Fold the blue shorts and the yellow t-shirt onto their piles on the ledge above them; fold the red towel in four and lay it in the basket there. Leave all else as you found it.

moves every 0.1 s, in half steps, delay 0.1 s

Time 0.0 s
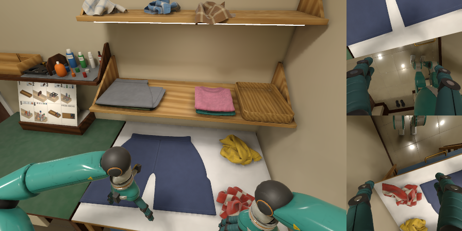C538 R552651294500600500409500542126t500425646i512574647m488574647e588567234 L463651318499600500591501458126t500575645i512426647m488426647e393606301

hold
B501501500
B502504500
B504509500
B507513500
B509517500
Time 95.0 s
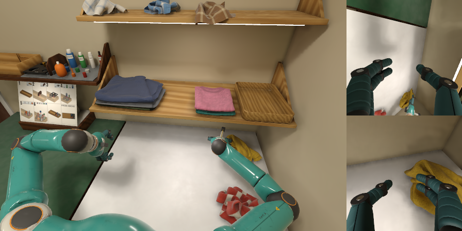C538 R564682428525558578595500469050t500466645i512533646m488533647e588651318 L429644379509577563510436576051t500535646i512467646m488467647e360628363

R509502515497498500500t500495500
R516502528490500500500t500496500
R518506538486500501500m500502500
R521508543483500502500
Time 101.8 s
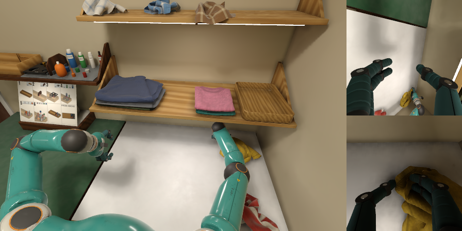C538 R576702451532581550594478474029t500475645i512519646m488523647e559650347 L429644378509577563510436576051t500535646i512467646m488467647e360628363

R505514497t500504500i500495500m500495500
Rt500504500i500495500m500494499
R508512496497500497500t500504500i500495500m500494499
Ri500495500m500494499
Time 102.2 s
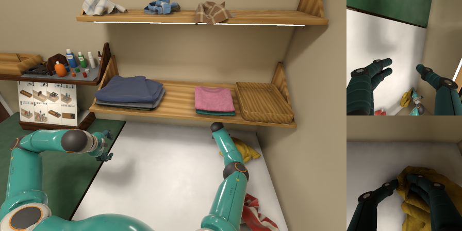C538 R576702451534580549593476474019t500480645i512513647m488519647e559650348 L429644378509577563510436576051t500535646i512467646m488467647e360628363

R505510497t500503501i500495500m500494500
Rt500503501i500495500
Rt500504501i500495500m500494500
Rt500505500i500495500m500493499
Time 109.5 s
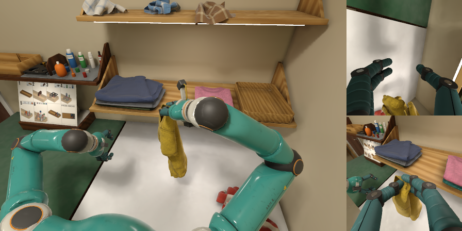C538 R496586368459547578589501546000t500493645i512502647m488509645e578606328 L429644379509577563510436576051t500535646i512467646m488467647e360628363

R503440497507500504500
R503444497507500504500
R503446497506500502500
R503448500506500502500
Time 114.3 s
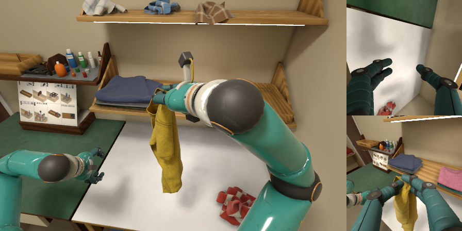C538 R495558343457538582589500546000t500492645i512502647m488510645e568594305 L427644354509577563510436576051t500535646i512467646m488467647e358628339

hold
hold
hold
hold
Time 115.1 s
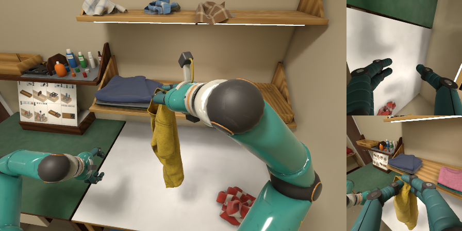C538 R495558343457538582589500546000t500492645i512502647m488510645e568594304 L427644354509577563510436576051t500535646i512467646m488467647e358628339

hold
hold
hold
hold
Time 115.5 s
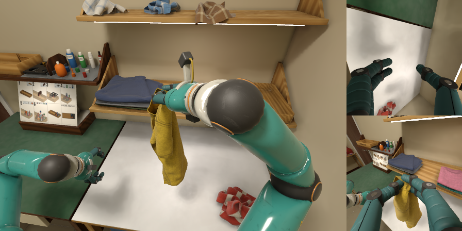C538 R495558343457538582589500546000t500492645i512502647m488510645e568594305 L427644354509577563510436576051t500534646i512467646m488467647e358628339

hold
hold
hold
hold
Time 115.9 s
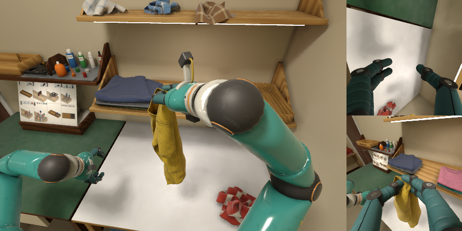C538 R495558343457538582589500546000t500492645i512502647m488510645e568594305 L427644354509577563510436576051t500535646i512467646m488467647e358628339

hold
hold
hold
hold
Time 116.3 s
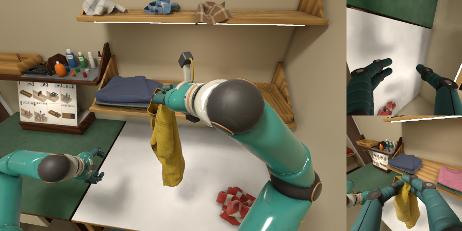C538 R495558343457538582589500546000t500492645i512502647m488510645e568594305 L427644354509577563510436576051t500535646i512467646m488467647e358628339

hold
hold
hold
hold
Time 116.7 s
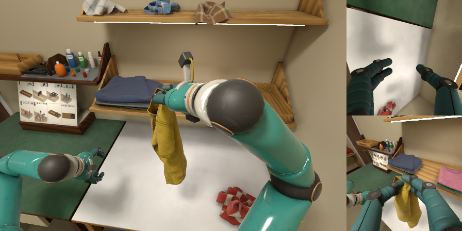C538 R495558343457538582589500546000t500492645i512502647m488510645e568594305 L427644354509577563510436576051t500534646i512467646m488467647e358628339

hold
hold
hold
hold
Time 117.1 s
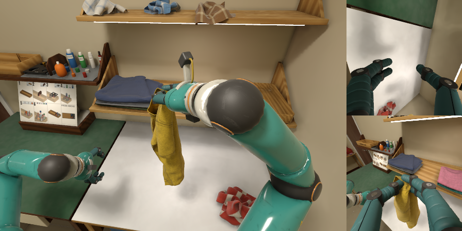C538 R495558343457538582589500546000t500492645i512502647m488510645e568594305 L427644354509577563510436576051t500535646i512467646m488467647e358628339

hold
hold
hold
hold
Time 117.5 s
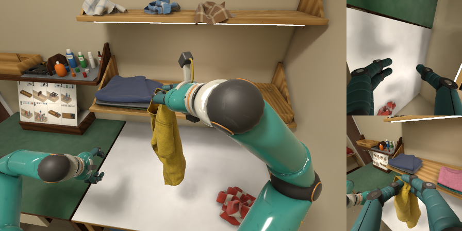C538 R495558343457538582589500546000t500492645i512502647m488510645e568594305 L427644354509577563510436576051t500535646i512467646m488467647e358628339

hold
hold
hold
hold
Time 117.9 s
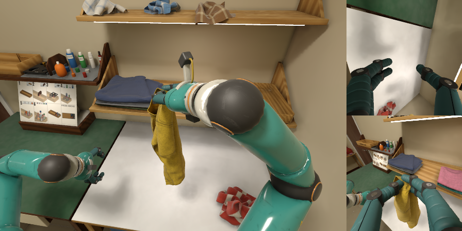C538 R495558343457538582589500546000t500492645i512502647m488510645e568594305 L427644354509577563510436576051t500534646i512467646m488467647e358628339

hold
hold
hold
L500500503
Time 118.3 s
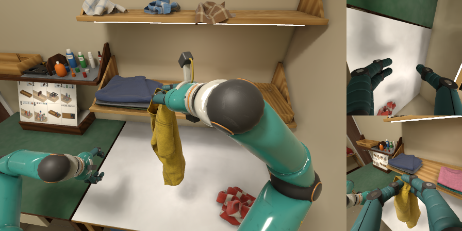C538 R495558343457538582589500546000t500492645i512502647m488510645e568594305 L427644354509577563510436576051t500535646i512467646m488467647e358628339

R501500506 L501496514498502493500e476494485
R500498513 L503490525494502485500e460486473
R500498516 L502488533492504481500e455488466
R502498517 L504488537492504481500e457490467
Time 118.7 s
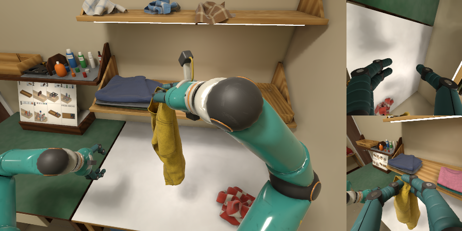C538 R495558345457538582589500546000t500492645i512502647m488510645e568594305 L428643358515578561507438578051t500534646i512467646m488467647e353626336

R502498520 L504484539492504478500e463496470
R504498521 L504482539492506475500
R501498521 L504482539490506474500
R501498521 L502480538490506471500
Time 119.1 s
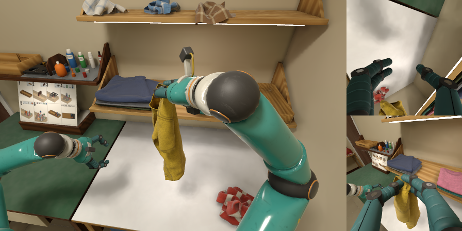C538 R496558349457538582589500546000t500492645i512502647m488510645e567594306 L429639366530578555500442582051t500534646i512467646m488467647e346626329

R502498520 L500476531490506471500
R503498518t500515493i500486493m500491497 L499476523490506471500
R503498518t500517491i500484492m500489496 L501474514490506468500
R502498520t500520489i500482490m500487494 L503472505490506468500
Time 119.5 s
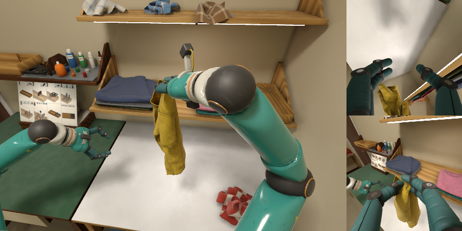C538 R496557353457538582589500546000t500492645i512502647m488509645e566595307 L429634372549573547492450586051t500535646i512467646m488467647e341630326

R500498518t500522487i500480489m500485493 L504470501488506467500
R502498517t500525485i500478487m500483492 L508470499488506467500
R502498517t500526483i500477486m500483491 L513468497487506469500
R502498517t500526484 L518466497487506469500
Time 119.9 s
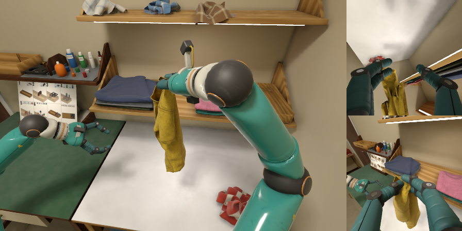C538 R496557357457538582589500546000t500493645i512502647m488509645e566595308 L431627372568562539484461591051t500534646i512467646m488467647e339634323

R503498515 L522466495488506467500
R501500514m500483492 L523468493490506468500
R501500514 L526466490488508470500
R503498513 L529466490488508470500
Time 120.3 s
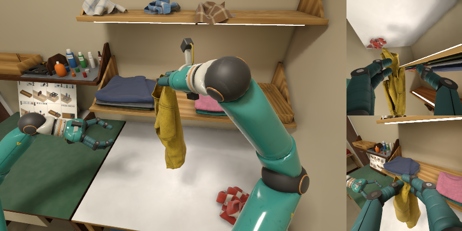C538 R497557361457538582589500546000t500493645i512502647m488509645e565596309 L437619371583547530481473594051t500534646i512467646m488467647e340639324

R501498511 L530466488490506471500
R500498510 L530466486490506474500
R501498508 L530468486490506474500
R502498507 L530470486490504474500
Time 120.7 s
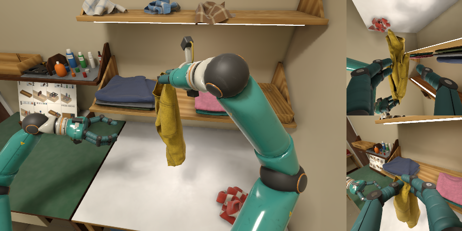C538 R497556363457538582589500546000t500493645i512502647m488509645e564596310 L443611368592530523481485597051t500535646i512467646m488467647e344645327

R502500507 L528472484492504478500
R501500506 L525472485492504481500
R499500504 L525474485492504481500
R499498504 L521478486495504483500
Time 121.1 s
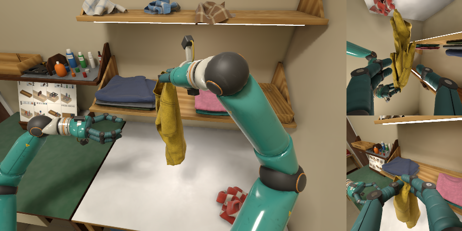C538 R497556364457538582589500546000t500493645i512502647m488509645e564596310 L450605365597516519482494598051t500535646i512467646m488467647e347648330

L512488492498502490500
hold
hold
hold
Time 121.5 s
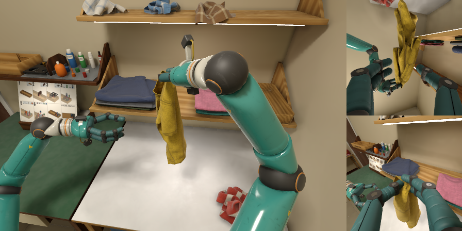C538 R497556365457538582589500546000t500493645i512502647m488509645e564596310 L452602363598510517483497598051t500534646i512467646m488467647e349650331

hold
hold
hold
hold
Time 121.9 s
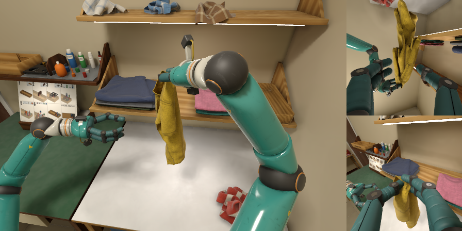C538 R497556365457538582589500546000t500493645i512502647m488509645e564596310 L452602363598510517483497598051t500534646i512467646m488467647e349650331

hold
hold
hold
hold
hold
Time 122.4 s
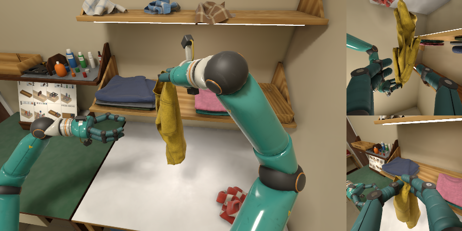C538 R497556365457538582589500546000t500493645i512502647m488509645e564596310 L452602363598510517483497598051t500535646i512467646m488467647e349650331

hold
hold
L512494504504502501500t500495500i500505500m500505500
L525488510509504502500
L534486515512506502500t500495500m500505500
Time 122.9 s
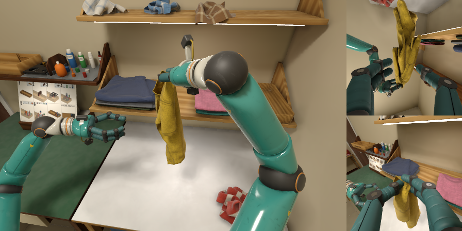C538 R497556365457538582589500546000t500493645i512502647m488509645e564596310 L454602364598510516484494599046t500532646i512469646m488469647e350649332

L539484516513506500500t500499500i500501500m500501500
L540482517516506500500t500493498i500505499m500505499
L543480517518506500500t500498500i500503500m500502500
L544480518517506501500t500495499i500503500m500504499
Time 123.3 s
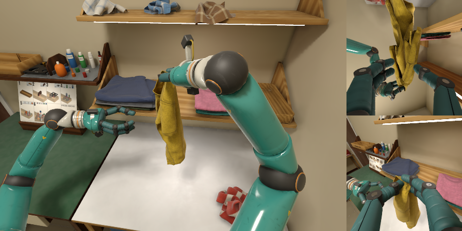C538 R497556365457538582589500546000t500493645i512502647m488509645e564596310 L462598368599509513489484598037t500527645i512473646m488473646e358647338

L546480520517506501500t500501501i500500501m500500501
L543480517517506501500m500499500
L539482516516506500500m500499500
L533484514513504500500t500501500
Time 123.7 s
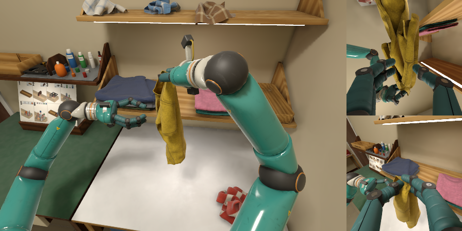C538 R497556365457538582589500546000t500493645i512502647m488509645e564596310 L471593372599508509494471595036t500527646i512473647m488474647e369644344

L527488512510502500500
L515494507
L504498501
L500500500500500500500
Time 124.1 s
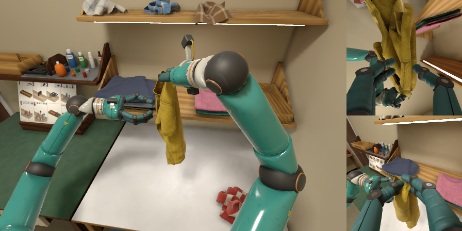C538 R497556365457538582589500546000t500493645i512502647m488509645e564596310 L476591374599508507496465594037t500527646i512473647m488474646e375641347

hold
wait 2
L511500499
L525502497
L535504498
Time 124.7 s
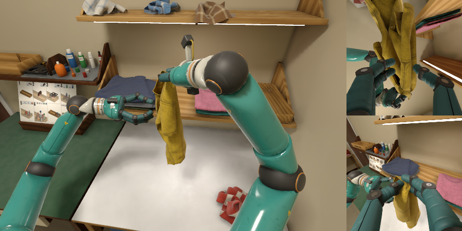C538 R497556365457538582589500546000t500493645i512502647m488509645e564596310 L477591374599508507496465594037t500527646i512473647m488474646e376641347

L540506499
L535504498
L530504498
L517502498
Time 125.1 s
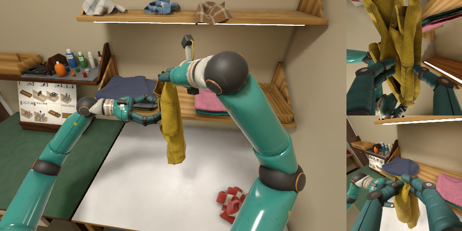C538 R497556365457538582589500546000t500493645i512502647m488509645e564596310 L485592374599508507496465594037t500527646i512473647m488474646e381640348

hold
hold
hold
hold
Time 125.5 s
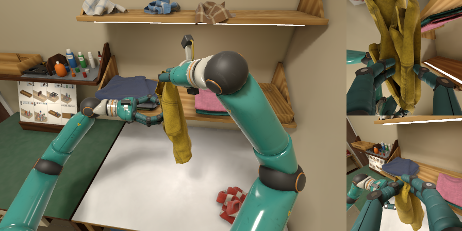C538 R497556365457538582589500546000t500493645i512502647m488509645e564596310 L487593374599508507496465594037t500527646i512473647m488474646e382640349

hold
Lt500499500i500502500
Lt500495500i500506500m500505500
hold
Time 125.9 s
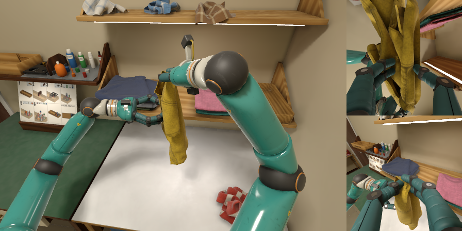C538 R497556365457538582589500546000t500493645i512502647m488509645e564596310 L487593374599508507496465594036t500527646i512474647m488474646e382640349

Lt500495500i500506500
Lt500495500i500506500m500505500
Lt500495500i500506500m500505500
Lt500495500i500506500
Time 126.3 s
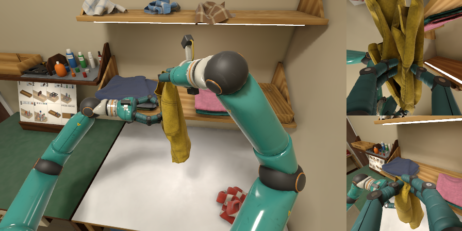C538 R497556365457538582589500546000t500493645i512502647m488509645e564596310 L487593374599508507496465594024t500521645i512481647m488479646e382640349

Lt500495500i500506500m500505500
Lt500495500i500506500m500505500
Lt500495500i500506500m500505500
Lt500495500i500506500m500505500
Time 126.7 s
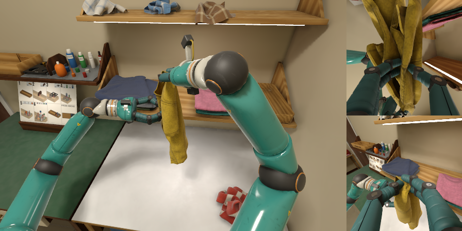C538 R497556365457538582589500546000t500493645i512502647m488509645e564596310 L487593374599508507496465594012t500515645i512488647m488484647e382640349

Lt500495500i500506499m500505500
Lt500495500i500506499m500505500
Lt500495500i500506500m500505500
Lt500495500i500505500m500505500
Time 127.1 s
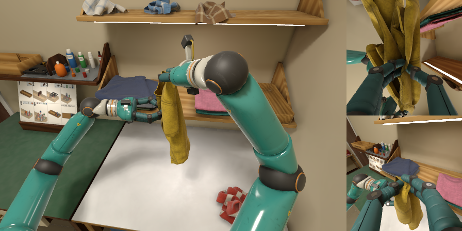C538 R497556365457538582589500546000t500493645i512502647m488509645e564596310 L487593374599508507496465594000t500509646i512494647m488490647e382640349

Lt500494500i500505500m500505500
Lt500493499i500505499m500506500
Lt500498498m500507499
Lt500489495i500510496m500507497
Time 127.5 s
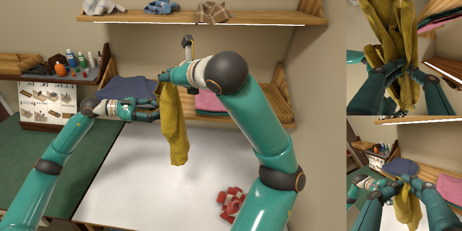C538 R497556365457538582589500546000t500493645i512502647m488509645e564596310 L487593374599508507496465594000t500508648i512495649m488493648e382640349

Lt500478489i500518491m500515492
Lt500469482i500524486m500521488
Lt500468480i500526485m500522487
hold
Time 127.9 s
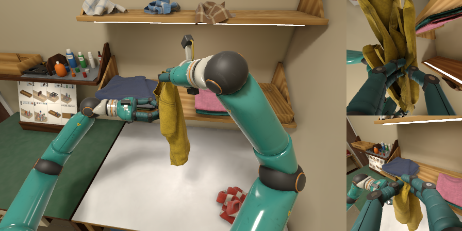C538 R497556365457538582589500546000t500493645i512502647m488509645e564596310 L487593374599508507496465594000t500506647i512496648m488496647e382640349

hold
hold
hold
hold
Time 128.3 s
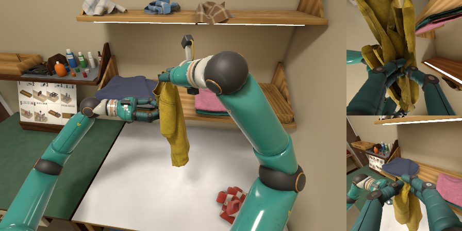C538 R497556365457538582589500546000t500493645i512502647m488509645e564596310 L487593374599508507496465594000t500505646i512496648m488496647e382640349

R501502498 L497498500502500501500
R508504499500498500500 L490494500501498508500
R516508500500494500500 L480488499499496514500
R518514500502492501500 L473484498499494517500
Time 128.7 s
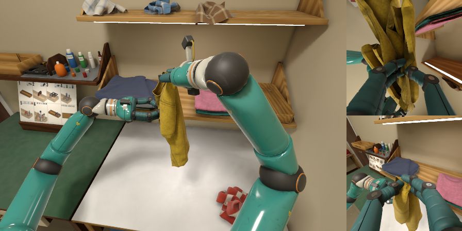C538 R498557365457538582589500546000t500493645i512502647m488509645e564597310 L486592374599511508496465594000t500505646i512496648m488496647e382638349

R518520500502490501500 L468480497499494520500
R513522500502488501500 L467480496501494524500
R510528500500488500500 L464480499500492526500
R504538501500488500500 L462476502498492527500
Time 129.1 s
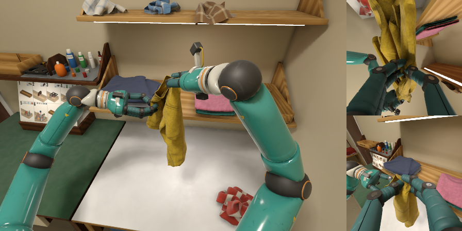C538 R501560365451537579585500553000t500493645i512502647m488509645e569602309 L480589373596526512498465594000t500505646i512496648m488496647e378628348

R499548502502486501500 L458474501500492528500
R496556502502484501500 L455474502499492530500
R495562503502484501500 L455474505499490530500
R492560504502484501500 L462476502500492528500
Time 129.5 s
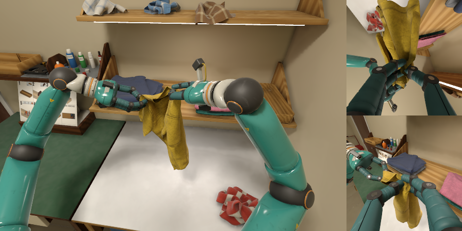C538 R501571365443536574579500561000t500493645i512502647m488509645e574612307 L470584374588545517499466594000t500505646i512496648m488496647e376614345

R489556504500484500500 L469478500500492526500
R483554505500486500500 L472482500501492524500
R476552504502486501500 L472484500499492523500
R471548504502486501500 L474484500499494520500
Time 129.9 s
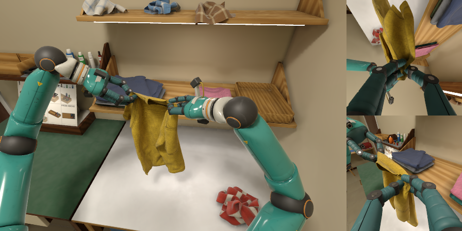C538 R498583366434535567571500570000t500493645i512502647m488509645e578622307 L462579374576562522500466594000t500505646i512496648m488496647e378602342

R468546507499488502500 L478484498499494520500
R464544509500488500500 L480486499501494521500
R461540507502488501500 L483488499502494520500
R461538507502490501500 L486490499500494518500
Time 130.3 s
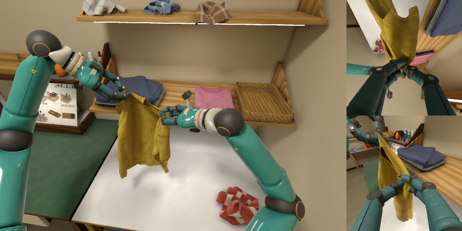C538 R491594367428534560564500577000t500493645i512502647m488509645e577630309 L457577374564573524501467595000t500505646i512496648m488496647e382594339

R460534508500490500500 L488492498499494517500
R460530508500490500500 L491492498499494514500e513472485
R461526507500492500500 L493492496500496513500t500471481e508472484
R465524505500492500500 L495494496500496513500e510474485
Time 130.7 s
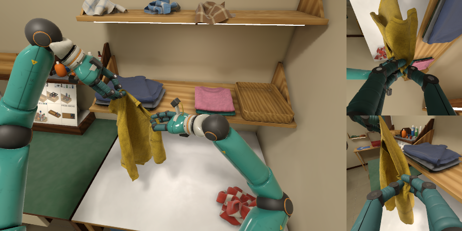C538 R482601368423533554558500582000t500493645i512502647m488509645e573636313 L454575374553581526501468595000t500504646i512496648m488496647e386587337

R471518504500494500500 L498494496501496511500
R483512505500496500500
hold
R500502500
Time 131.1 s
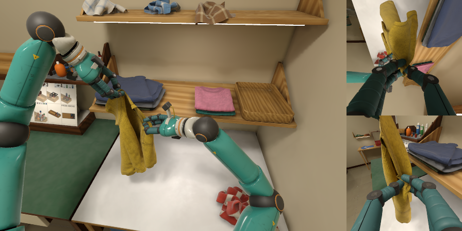C538 R475604369420533551554500584000t500493645i512502647m488509645e570638316 L454575373546585527502468595000t500504646i512496648m488496647e388583334

hold
hold
hold
hold
